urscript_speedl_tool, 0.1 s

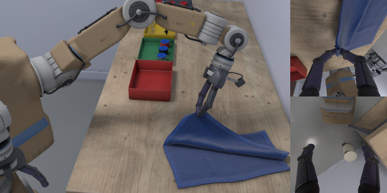R -301 635 487, 0 100 0, 78 0 63, 126, tips 0 -74 146, 0 74 147. L 164 618 790, -35 90 -25, 7 -25 -97, 0, tips 0 8 146, 0 -9 147. Camera 1603, 0 58 81, 100 0 0

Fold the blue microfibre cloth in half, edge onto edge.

speedl(in_tool([0.000, 0.000, 0.000, 0.00, 0.00, 0.00]), a=5) # right
rq_move(0) # right
set_thumb([0.000, 0.000, 0.000]) # right
set_index([0.000, 0.000, 0.000]) # right
speedl(in_tool([-0.028, 0.101, -0.036, -0.08, 0.26, 0.65]), a=5) # left
rq_move(255) # left
set_thumb([0.000, 0.000, 0.000]) # left
set_index([0.000, 0.000, 0.000]) # left
